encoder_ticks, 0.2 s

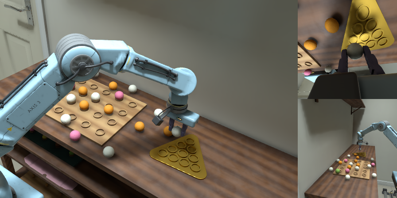R joints 31 43 -7 75 -15 74 -60, 559 -346 91, 0 0 -100, 0 -100 0, 35. Torso joints 437. Base. Camera -147 -617 758, 71 38 -59, 52 -85 8
2397,2535,1964,2904,1883,2885,1371,35,437,0,0,2048

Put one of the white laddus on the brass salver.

2403,2615,1964,2756,1859,2965,1349,32,437,0,0,2048
